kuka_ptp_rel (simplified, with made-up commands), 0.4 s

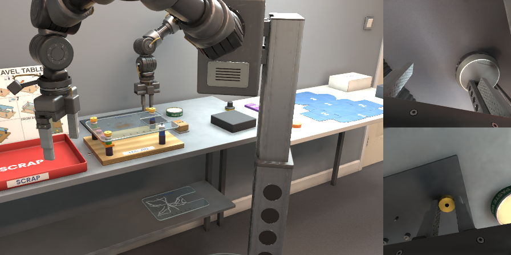R joints 87 56 -120 103 -59 -9 8, 442 -421 888, 0 0 -100, -80 -60 0, 25. L joints -31 120 17 118 -63 14 134, 397 493 1102, 0 0 -100, 0 -100 0, 110. Torso joints 840. Base. Camera -4 1234 1453, 13 -92 -36, -99 -15 2

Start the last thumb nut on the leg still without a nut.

R: PTP_REL {A1 5.77, A2 -3.08, A3 -2.61, A4 11.26, A5 -2.56, A6 -1.83, A7 -23.86}
R: GRIP(16.9)
L: PTP_REL {A1 0.27, A2 0.17, A3 0.05, A4 -0.08, A5 -0.18, A6 0.36, A7 0.00}
SET_torso({t1 -2.5})
